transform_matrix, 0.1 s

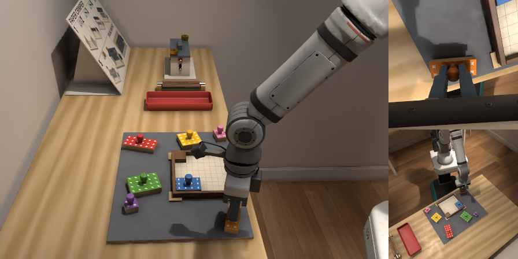R 474 44 41, 0 0 -100, 6 -100 0, 16. Camera 428 635 639, 20 -81 -55, -96 -26 4
matrix: 0.998 0.058 0.002 0.474 0.058 -0.998 0.001 0.044 0.002 -0.001 -1.000 0.041; gripper: 0.016

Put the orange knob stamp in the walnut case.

matrix: 0.998 0.058 0.002 0.475 0.058 -0.998 0.001 0.043 0.002 -0.001 -1.000 0.053; gripper: 0.000
